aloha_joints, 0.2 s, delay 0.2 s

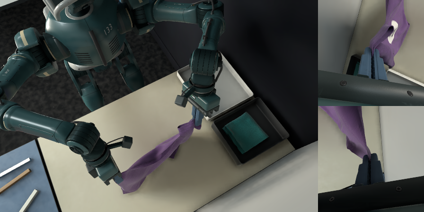R joints 123 24 -110 73 -76 74 -50, 610 -131 1084, 42 6 -91, 90 9 42, 3. L joints 114 33 -85 74 98 -89 -42, 580 160 1132, 36 -19 -91, -93 -11 -34, 3. Torso joints 318. Base. Camera 747 -44 1807, -36 17 -92, 47 88 -2
[1.984, 0.579, -1.484, 1.296, 1.719, -1.555, -0.733, 0.02, 2.139, 0.426, -1.919, 1.278, -1.320, 1.288, -0.866, 0.02, 0.318, 0.000, 0.000, 0.000]

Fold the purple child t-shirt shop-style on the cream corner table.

[2.005, 0.527, -1.461, 1.138, 1.657, -1.502, -0.833, 0.00, 2.133, 0.331, -1.900, 1.105, -1.370, 1.246, -0.932, 0.00, 0.318, 0.000, 0.000, 0.000]
